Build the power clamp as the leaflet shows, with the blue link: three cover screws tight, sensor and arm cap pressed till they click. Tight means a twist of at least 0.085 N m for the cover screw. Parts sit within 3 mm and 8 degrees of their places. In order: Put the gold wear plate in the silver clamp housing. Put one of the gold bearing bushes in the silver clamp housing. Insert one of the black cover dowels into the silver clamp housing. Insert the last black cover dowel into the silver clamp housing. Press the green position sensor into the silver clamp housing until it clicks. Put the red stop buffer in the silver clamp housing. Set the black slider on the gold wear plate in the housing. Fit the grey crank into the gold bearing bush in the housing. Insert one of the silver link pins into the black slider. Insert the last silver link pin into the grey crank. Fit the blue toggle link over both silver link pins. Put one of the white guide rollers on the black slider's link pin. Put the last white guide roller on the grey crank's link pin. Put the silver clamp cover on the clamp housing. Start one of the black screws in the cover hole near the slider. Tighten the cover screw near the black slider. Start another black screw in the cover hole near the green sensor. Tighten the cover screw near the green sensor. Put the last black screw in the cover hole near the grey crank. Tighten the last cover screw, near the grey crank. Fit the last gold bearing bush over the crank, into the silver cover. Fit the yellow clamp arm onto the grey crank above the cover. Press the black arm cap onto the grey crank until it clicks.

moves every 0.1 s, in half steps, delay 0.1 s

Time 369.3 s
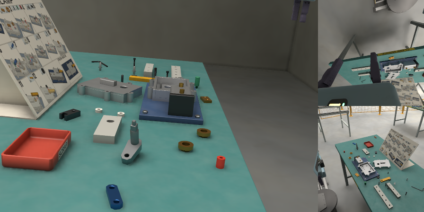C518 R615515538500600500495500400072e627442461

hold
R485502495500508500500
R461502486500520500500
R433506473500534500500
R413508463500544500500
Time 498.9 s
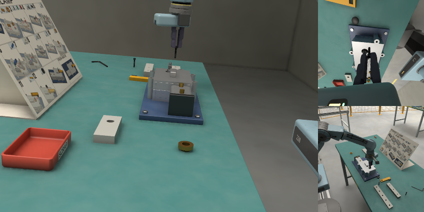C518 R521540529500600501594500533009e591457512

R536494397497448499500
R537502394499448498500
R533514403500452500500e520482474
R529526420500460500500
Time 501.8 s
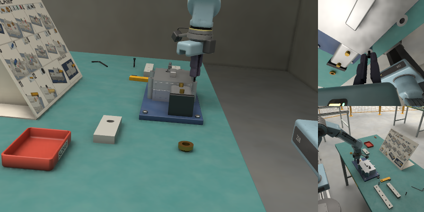C518 R532555497500600501562499578009e594452503

R500512500
R500510500
hold
hold
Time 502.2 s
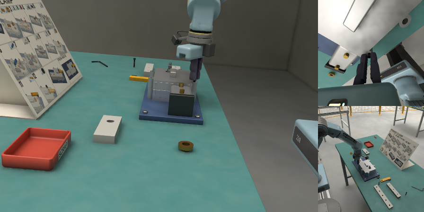C518 R532557497500600501562499579009e593453504

R501504502500534500500
R503504501501572502500
R503504498501596502500
R503504498500608500500
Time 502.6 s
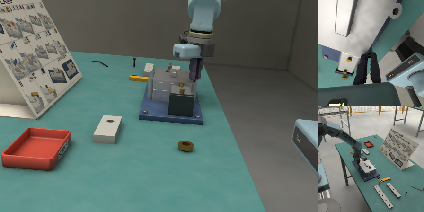C518 R533557496500600501585500553009e593452501

R503502498500614500500
R503502498500614500500
R502502496500614500500
R501502497500614500500
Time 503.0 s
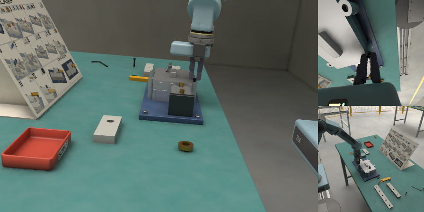C518 R533557496500600500596501473009e592450494

R501502497502614499500
R501502497502612499500
R498502497500616500500
R498502497500618500500
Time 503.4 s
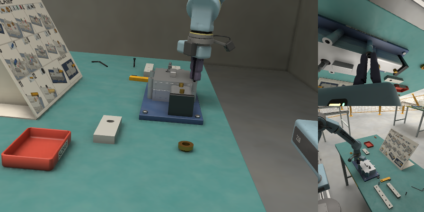C518 R533557495499600500553501415009e590449487

R497502499499620498500
R497502499499618498500
R497502499500618500500
R497502499500618500500
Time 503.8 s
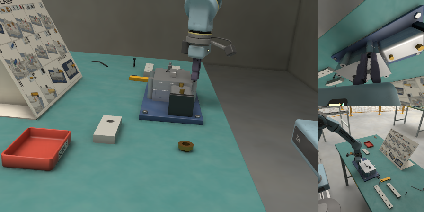C518 R532557495499600500457500410009e588449480

R497502502499620498500
R497502502499618498500
R498502504500618500500
R499502503500620500500
